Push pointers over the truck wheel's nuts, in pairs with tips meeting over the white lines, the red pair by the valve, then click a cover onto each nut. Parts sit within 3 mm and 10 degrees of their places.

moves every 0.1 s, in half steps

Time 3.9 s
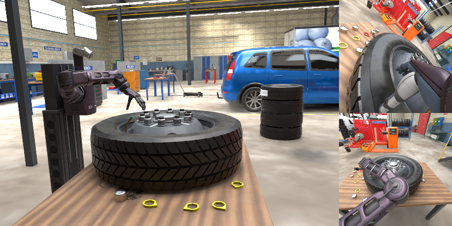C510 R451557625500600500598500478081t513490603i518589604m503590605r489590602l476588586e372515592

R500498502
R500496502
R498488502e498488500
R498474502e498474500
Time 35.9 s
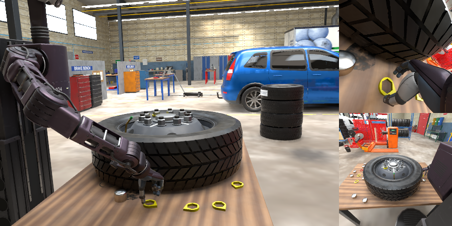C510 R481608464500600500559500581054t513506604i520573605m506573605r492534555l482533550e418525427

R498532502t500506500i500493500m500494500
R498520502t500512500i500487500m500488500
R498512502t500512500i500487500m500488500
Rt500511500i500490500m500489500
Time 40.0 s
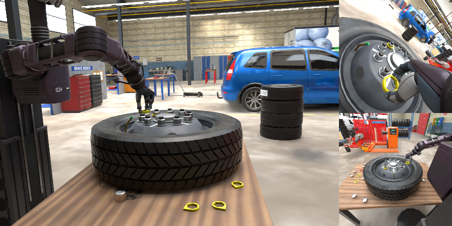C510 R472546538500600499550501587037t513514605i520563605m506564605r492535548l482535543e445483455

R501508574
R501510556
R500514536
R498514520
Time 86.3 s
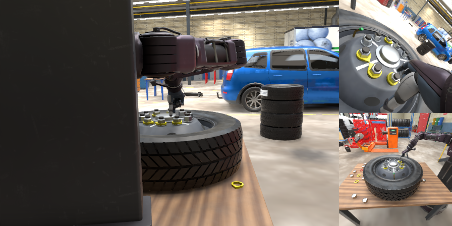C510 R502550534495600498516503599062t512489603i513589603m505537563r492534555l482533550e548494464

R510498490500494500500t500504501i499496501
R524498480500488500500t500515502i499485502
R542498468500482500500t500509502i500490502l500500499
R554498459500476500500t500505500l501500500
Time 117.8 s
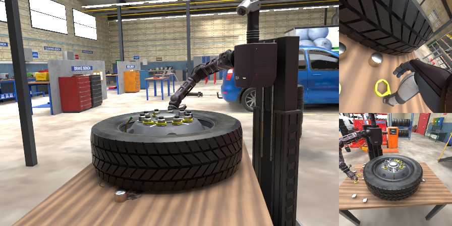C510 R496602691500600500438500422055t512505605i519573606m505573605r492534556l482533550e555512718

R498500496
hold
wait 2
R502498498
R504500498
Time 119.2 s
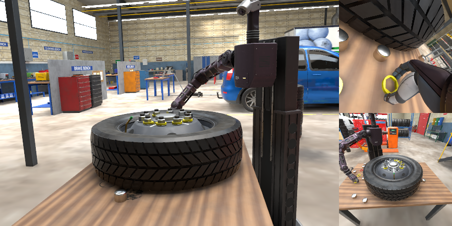C510 R497613690500600500437500422042t513511605i519566606m505565605r492534556l482533550e555521715

Rt500510500i500488500m500489500e506514498
Rt500498500i500494500m500501500
Rt500501499i500499499m500498499
Rt501507499i500498499m500497499r500500498l501500499
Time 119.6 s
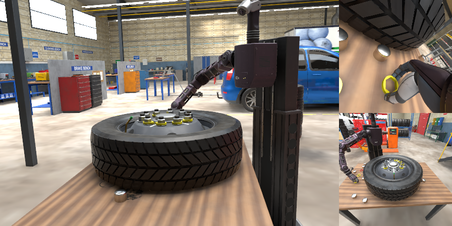C510 R497613690499600500437500422039t512511605i520562606m506562605r492534556l482533550e556522714

Rt501509499m500496499l501500498
Rt501509499i500496499m500495499r500500497
Ri500495499l500500498
R502494498r500500498l500500498
R502484498r500500498l500500498
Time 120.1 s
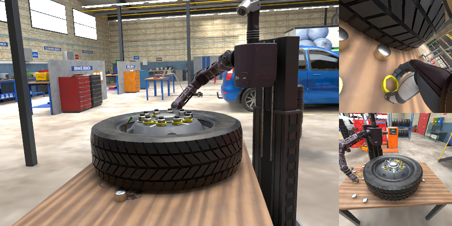C510 R497613690499600500437500422037t513512604i520562605m506562605r492534553l482533547e556522715

R500466498
R500448498r500500498l500500498
R500430494500494500500
R498414486500488500500
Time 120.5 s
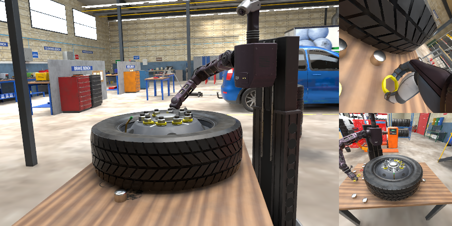C510 R497604690499600501438500421037t513512604i520562605m506562605r492534550l482533545e556514718

R496406478500480500500r500501498l500501499
R496406472500476498500
R496408470498472498500
R494408468498470498500
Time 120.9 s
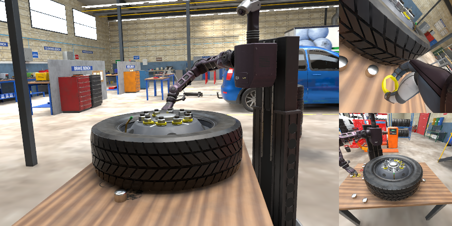C510 R496585685500600500451500413037t513512604i520562605m506562605r492535549l482534544e557502720

R494410464500470500500
R494412460500468500500
R496414454500468500500
R495420448498472498500
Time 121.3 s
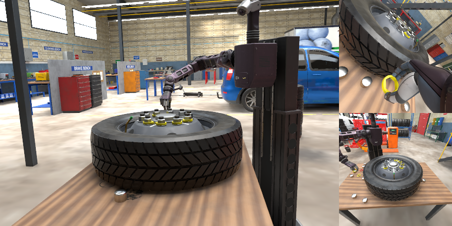C510 R495567678499600500472500404037t513512604i520562605m506562605r492535548l482534544e557498721

R495426438498474498500
R497436428498478500500
R499448418498482500500
R501462412498488500500
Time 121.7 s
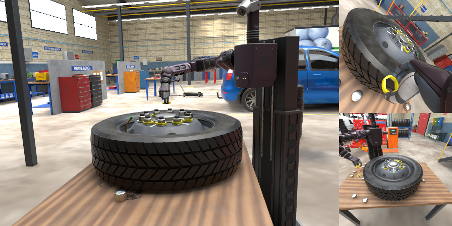C510 R494554664500600499487499401037t513512604i520562605m506562605r492535548l482534544e552502718

R503476406496494500500
R503484402496496500500
R505490402496496500500
R507490402498496502500e458532458
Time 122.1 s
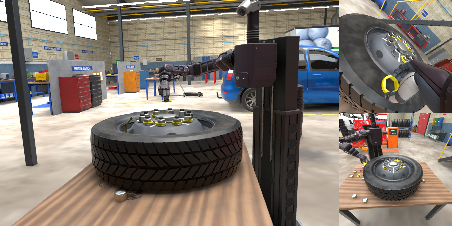C510 R495550645500600497491497400037t513512604i520562605m506562605r492535548l482534544e545511711

R507490402498494502500e456530452
R509490402500492500500e451528444
R509490402500490500500
R509488402502486500500e449516434
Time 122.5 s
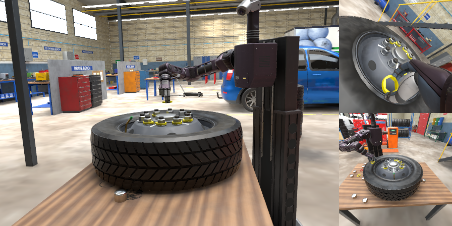C510 R496548625500600497497497400037t513512604i520562605m506562605r492535548l482534544e535517700

R509488404502486500500e449500434
R511490404502484500500e449488432
R511494410502486502500e457490434
R509500422502488502500e465488442
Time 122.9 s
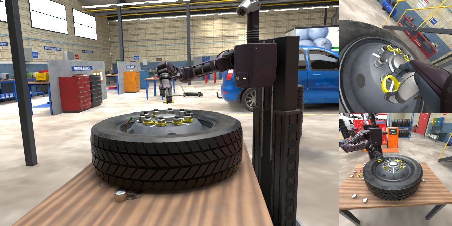C510 R498546606500600499507499400037t513512604i520562605m506562605r492535548l482534544e525516686

R507506444502490502500e476490456
R506512464500492500500e488498474
R504514480
R504512490
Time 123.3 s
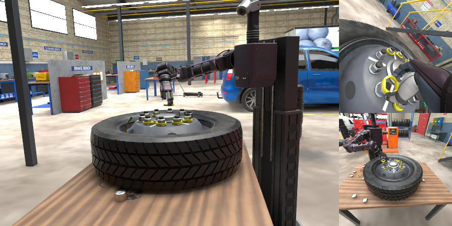C510 R499549598500600500513500401037t513512604i520562605m506562605r492535548l482534544e521515679

R502506498
R502502500
hold
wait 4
R504500500
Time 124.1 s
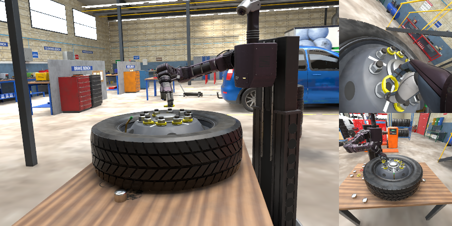C510 R499550598500600500513500401037t513512604i520562605m506562605r492535548l482534544e522516679

hold
hold
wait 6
R500506496502498504500t501510499i499495500m500494499r500501500
R498514494502498508500t501513498i498494499m500493498r500501499l500501499
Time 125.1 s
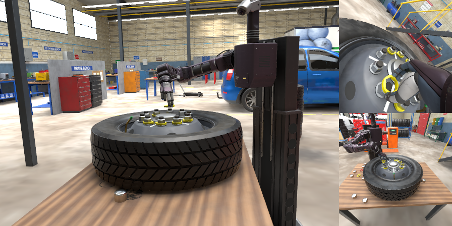C510 R499550598499600500513500401037t513512605i520561605m506561605r492535548l482534544e522516679

R500518494
R502518496i499494499
R502518498
R502520500
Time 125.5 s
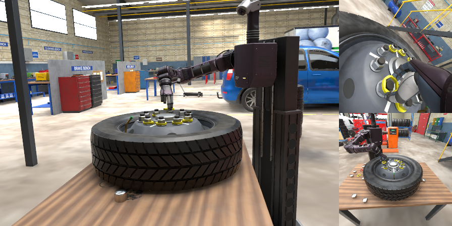C510 R498554597497600501513501401037t513512604i519561605m506561605r492536548l482535543e522517678

R502522500r499501499
R502522500
R502522498
R502520498
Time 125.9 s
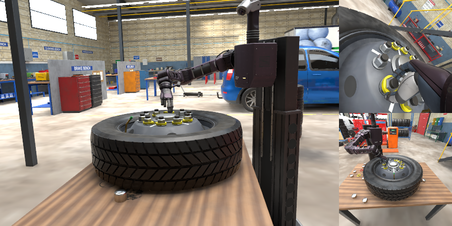C510 R498559597497600501513501401037t513512604i519561605m506561605r491536547l482535543e523520679

R502516498
R502512498
hold
hold
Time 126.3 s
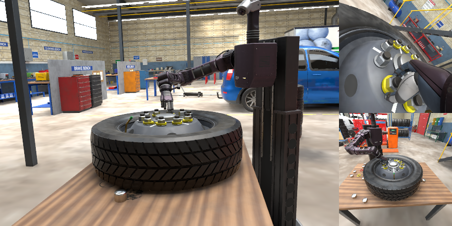C510 R498561597497600500513501401037t513512604i519561605m506561605r491537547l481535543e523521678

Rt500510499i500496499m499495499
R502498500t500503500i500499500m500498500
Rt500499500i500501500m500501500
R502498498t500497500i500503500m501503500
Rt500495500i500505500m500505500
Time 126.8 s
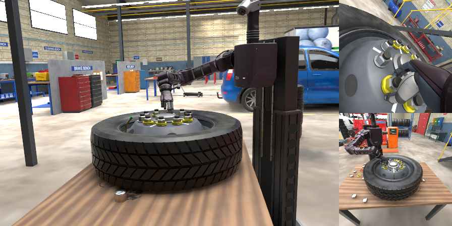C510 R498561597497600501513501401040t513510604i519563605m506562605r491537547l481535543e523521678

Rt500494500i500509500m500509500r500498502l500499503
Rt500499500i500507500r500499503
Rm499504500r500498505l500499503
Rr500499503
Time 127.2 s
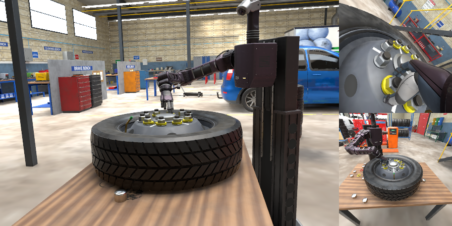C510 R498561597497600501513501401052t513506605i519571605m506571605r491535550l481534546e523521678

R502490500r500500502l501498503
R502476500r500500502
R506458504500498502500l501499502
R512444512500496500500r500500502l501500501
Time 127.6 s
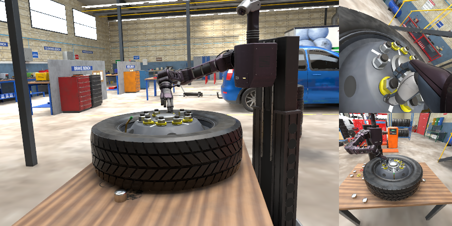C510 R498557597496600501514501401051t513507604i519571605m505571605r491534553l482532549e523519679

R526444534500490500500r500500502l500500501
R547460566500482500500
R563478589500476500500t499498500i500502500m500502500
R569492599502472498500
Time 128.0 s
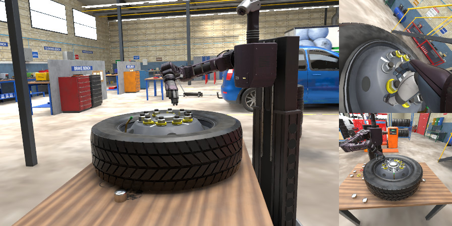C510 R506548609496600500524501403052t513507604i519571605m505571605r491534555l482532550e527514690

R571500597502472498500m500502500
R571502597502470498500
R571506597500468498500
R567508597502468496500
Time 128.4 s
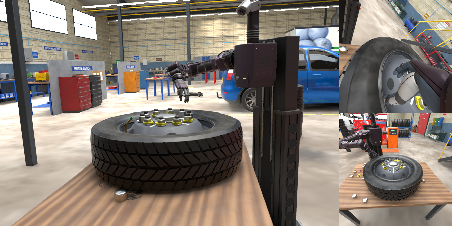C510 R520548629496600499544501410055t512506605i519573605m505573605r491534555l482532550e539509707

R567512599502466496500
R567514597502464496500
R567522595502462498500
R563532593502460498500
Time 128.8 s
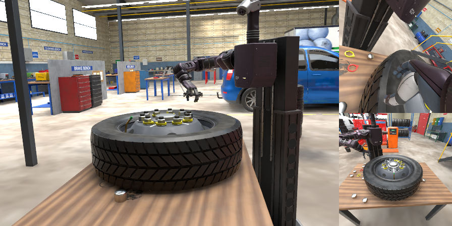C510 R533551649497600499564501423055t512506605i519573605m505573605r491534555l482532550e553499719

R559546589502460498500
R555558585502458498500
R549568580502458498500
R543576574502458498500
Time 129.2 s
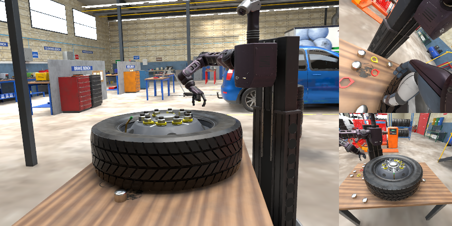C510 R544562666498600499583501444055t512506605i519573605m505573605r491534555l482532550e562492723

R539582568502460498500
R537588566502460498500
R535594562502462500500
R531598556502466500500
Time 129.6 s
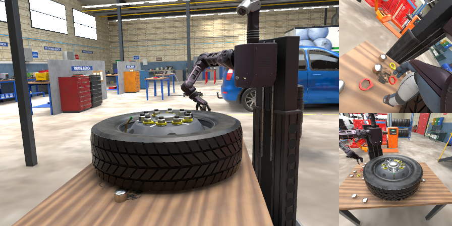C510 R551580680500600499595500469055t512506605i519573605m505573605r491534555l482532550e561494722

R524592546502472500500
R518580532502478500500
R510564518502486502500
R506546508
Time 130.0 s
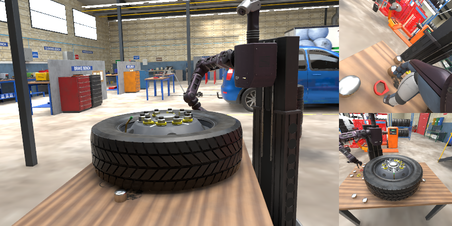C510 R555597688500600500599500485055t512506605i519573605m505573605r491534555l482532550e558503721

R502530502502498500500
R500518500
R500510498
hold
